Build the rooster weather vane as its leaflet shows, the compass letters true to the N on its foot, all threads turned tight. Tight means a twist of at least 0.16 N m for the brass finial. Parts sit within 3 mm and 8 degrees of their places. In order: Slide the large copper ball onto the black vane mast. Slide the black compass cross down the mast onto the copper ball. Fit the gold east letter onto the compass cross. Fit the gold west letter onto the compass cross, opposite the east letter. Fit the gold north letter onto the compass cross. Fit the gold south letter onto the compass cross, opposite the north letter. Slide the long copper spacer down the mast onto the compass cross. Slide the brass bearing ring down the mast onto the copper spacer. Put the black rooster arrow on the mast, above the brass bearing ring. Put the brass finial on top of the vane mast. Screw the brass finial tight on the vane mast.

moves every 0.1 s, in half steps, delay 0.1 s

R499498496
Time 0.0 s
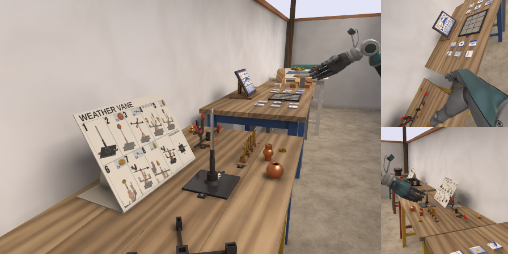C516 R652527578407532483498540591096t515488623i521606624m504606625r487607622l472604602e741568540

hold
Ri501500500r500489501l500498501
Ri502500500m501500500r500458494l502476507
Rm502500500r502436467l506446496
Rm502500500r503447447l507438468
Ri501500500r502475452l504460454
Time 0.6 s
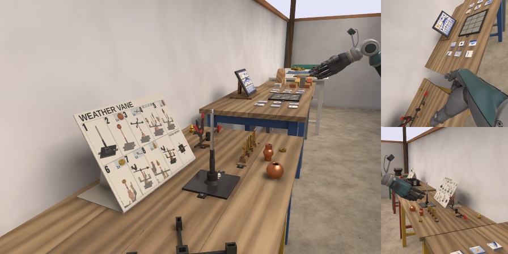C516 R652526578407532483498540591096t515488623i523605624m505606625r488565615l474579609e741568540

hold
Rl501500485
Rr500500498l501500497
Rl501500498 B499502500
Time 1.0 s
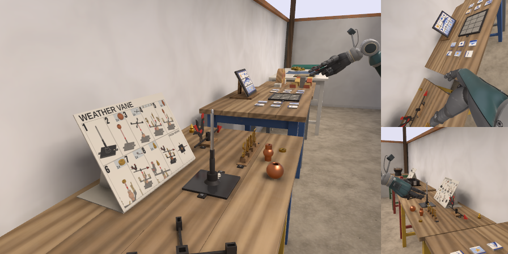C516 R652526578407532483498540591096t515488623i524605624m506606625r490540567l478539564e741568540

Rr500500499 B496507500
Rl500500498 B492514499
Rl500500498 B489521499
B485527499
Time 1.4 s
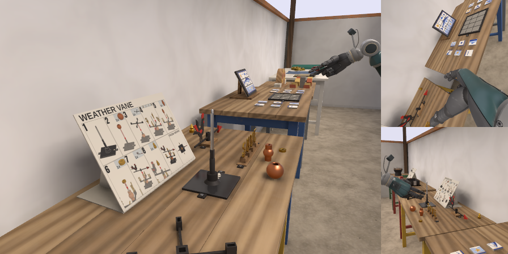C516 R652527575407532483498541591096t515488623i524605624m506606625r490540566l479539562e741568537

B482533499
B478539498
B476544498
B473549498
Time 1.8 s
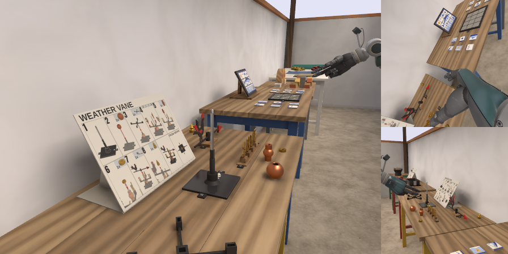C516 R648527559407532484498540591096t515488623i524605624m506606625r490540566l478539560e737568522

B471553498
B469556498
B468559498
B467561497
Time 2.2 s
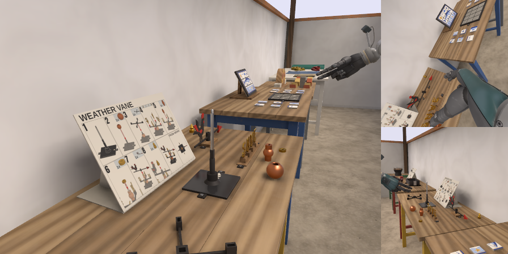C516 R643526534407532484499540592096t515488623i524605624m506606625r490540566l478539560e732568496

B467562497
B466562497
B466562498
B466561498
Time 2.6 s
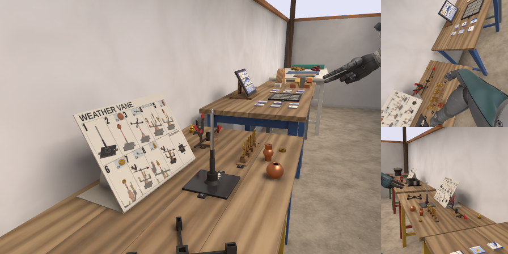C516 R637526505406532485499540592096t515488623i524605624m506606625r490540566l478539560e725568466

B467559498
B469557497
B471554497
B473550498
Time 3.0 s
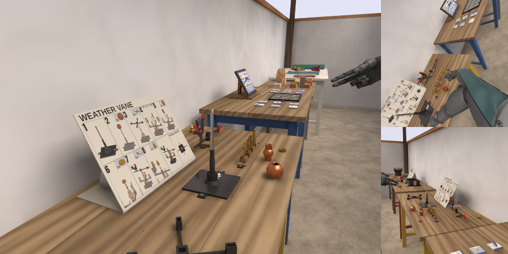C516 R630526476406532486500540592096t515488623i524605624m506606625r490540566l478539560e718568437

B475546499
B478541498
B481535498
B484529499
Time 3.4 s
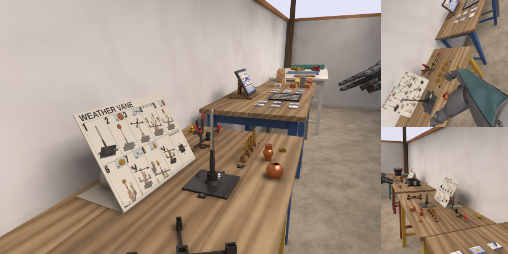C516 R625526454406532486501540592096t515488623i524605624m506606625r490540566l478539560e713568414

B487522500
B491516499
B495509499
hold
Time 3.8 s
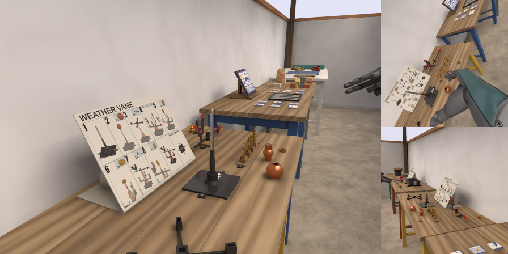C516 R622526442406532487501540592096t515488623i524605624m506606625r490540566l478539560e710568402

hold
hold
R499498496
hold
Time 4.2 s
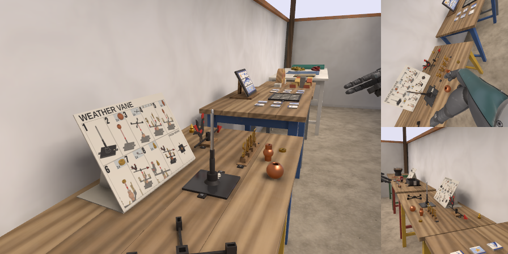C516 R622527442406532487501541591096t515488623i524605624m506606625r490540566l478539560e710568401

hold
hold
hold
R500500498
R496506501500502498500
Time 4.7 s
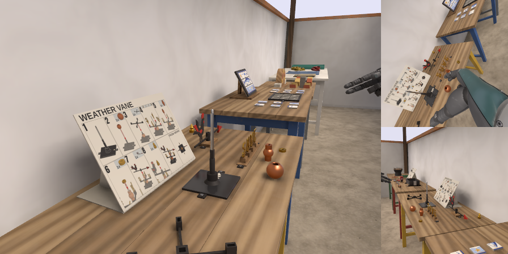C516 R622526442406532487501540592096t515488623i524605624m506606625r490540566l478539560e710568401

R489518505497504495500e494506501
R482530509496506493500e486508503
R477540514496508491500e484510504
R473548517495512487500e483508506
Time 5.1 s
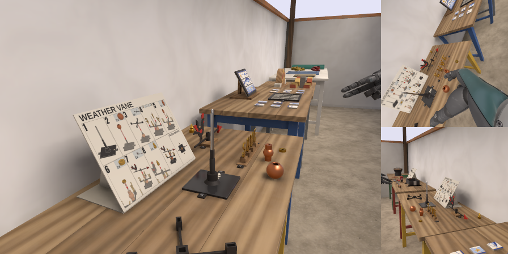C516 R620531444407535489505542591096t515488623i524605624m506606625r490540566l478539560e709569402

R469558516494514485500e477508508
R463564515494514483500e475510508
R460570514495516481500e471510509
R460574512499516478500e471510509
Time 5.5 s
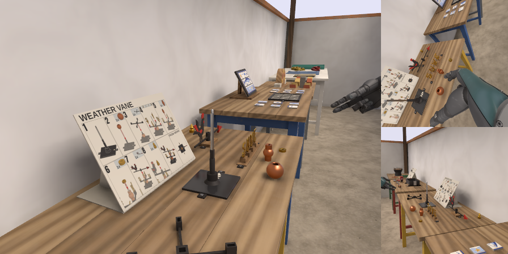C516 R614544448411545495518545588096t515488623i524605624m506606625r490540566l478539560e704571404

R459576508503516477500e469510509
R458572504505516476500e468508512
R459568502507516478500e468506512
R462562497511516479500e470504511
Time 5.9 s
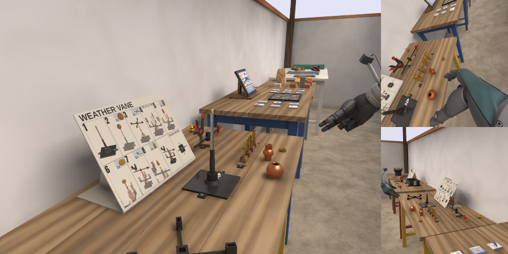C516 R605561451420560506536540584096t515488623i524605624m506606625r490540566l478539560e697572406

R463556492514514480500e469504509
R465548490516512482500e472502511
R468542487519510483500e471502509
R472534486520508487500e475502508
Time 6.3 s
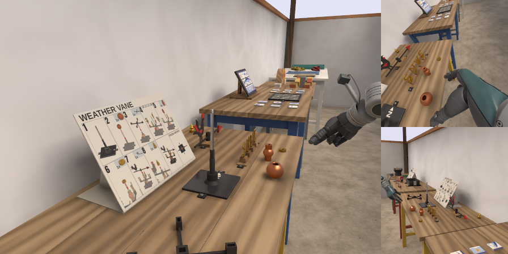C516 R598575451431570520549525583096t515488623i524605624m506606625r490540566l478539560e690573409

R474526486520506489500e477500508
R478520485519504491500e479498507
R480514486517504494500e483498506
R485510487513502495500e487498505
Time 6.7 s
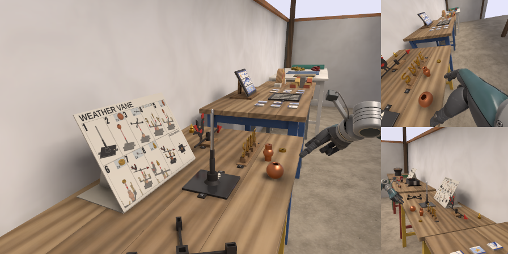C516 R592581449439572533555508583096t515488623i524605624m506606625r490540566l478539560e684573411

R489506490509500496500e493498504
R494504493506500499500e496498501
Re500498500
R499500496
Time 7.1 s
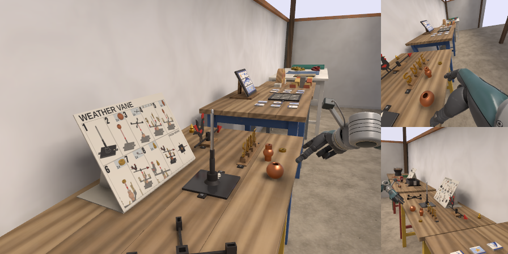C516 R590583448441571539556500583096t515488623i524605624m506606625r490540566l478539560e681573411

hold
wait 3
R501496496
hold
hold
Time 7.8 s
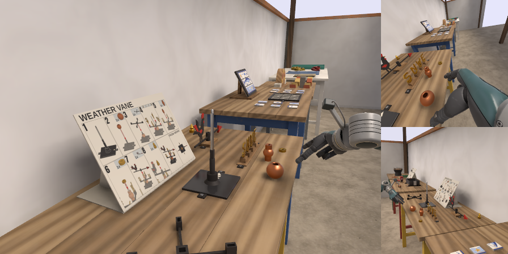C516 R590583448441571539556501583096t515488623i524605624m506606625r490540566l478539560e681573411

R498500499i500498501
R491506504t500506501i500492501m500494500
R484516512501502498500t500511501m500489500
R474526519t500508501
R466534523500502498500t500505500i500497500m500495500
